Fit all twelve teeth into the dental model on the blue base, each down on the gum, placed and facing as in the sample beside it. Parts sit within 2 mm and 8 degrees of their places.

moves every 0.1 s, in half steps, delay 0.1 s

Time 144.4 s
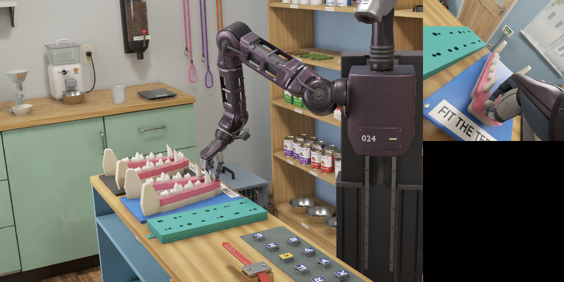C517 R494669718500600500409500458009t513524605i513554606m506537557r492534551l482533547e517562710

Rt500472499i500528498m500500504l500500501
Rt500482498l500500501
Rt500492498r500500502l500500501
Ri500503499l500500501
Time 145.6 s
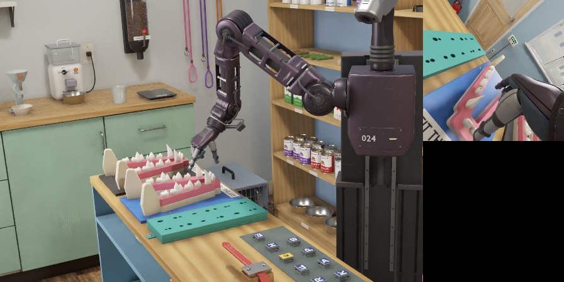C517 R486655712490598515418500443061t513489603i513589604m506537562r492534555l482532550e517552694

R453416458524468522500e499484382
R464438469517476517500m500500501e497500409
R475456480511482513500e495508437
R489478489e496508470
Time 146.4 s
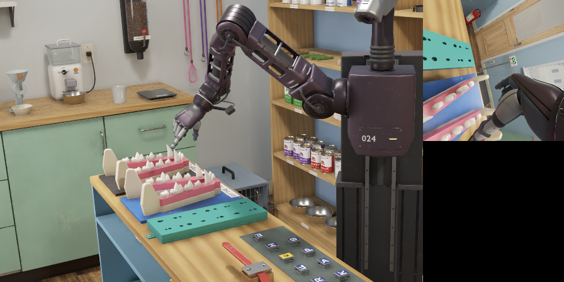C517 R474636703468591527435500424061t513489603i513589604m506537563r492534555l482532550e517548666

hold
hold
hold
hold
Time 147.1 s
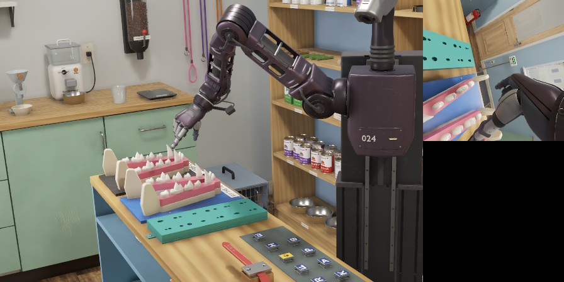C517 R474636703468591527435500424061t513489603i513589604m506537563r492534555l482532550e517548667

done
